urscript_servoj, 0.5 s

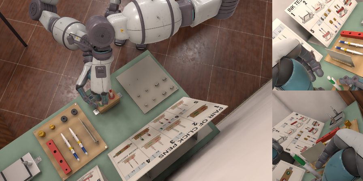R joints 79 27 -51 110 -9 -60 138, 879 25 874, 66 71 -25, 73 -68 0, 13, tips 22 35 153, 23 82 155, 9 54 93. L joints 139 30 -92 93 66 -85 78, 870 50 983, -1 -2 -100, -97 -25 2, 24, tips 22 -36 153, 33 -80 154, 9 -80 154. Torso joints 272. Base. Camera 1156 226 1838, -34 -5 -94, -17 99 0
servoj([1.3730, 0.4780, -0.8944, 1.9113, -0.1579, -1.0428, 2.4037]) # right
rq_move(227) # right
set_thumb([0.022, 0.035, 0.153]) # right
set_index([0.023, 0.082, 0.155]) # right
set_middle([0.009, 0.054, 0.093]) # right
servoj([2.4204, 0.5259, -1.5981, 1.6185, 1.1462, -1.4872, 1.3639]) # left
rq_move(204) # left
set_thumb([0.022, -0.036, 0.153]) # left
set_index([0.033, -0.080, 0.154]) # left
set_middle([0.009, -0.080, 0.154]) # left
set_torso([0.272])
set_base([0.000, 0.000, 0.0000])

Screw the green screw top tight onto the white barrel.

servoj([1.3758, 0.4789, -0.8934, 1.9154, -0.1548, -1.0462, 2.4015]) # right
rq_move(226) # right
set_thumb([0.022, 0.034, 0.153]) # right
set_index([0.023, 0.082, 0.154]) # right
servoj([2.5343, 0.2387, -1.8125, 1.2823, 1.3943, -1.8898, 2.1431]) # left
rq_move(205) # left
set_middle([0.009, -0.081, 0.155]) # left
set_torso([0.270])
set_base([0.000, 0.000, 0.0001])
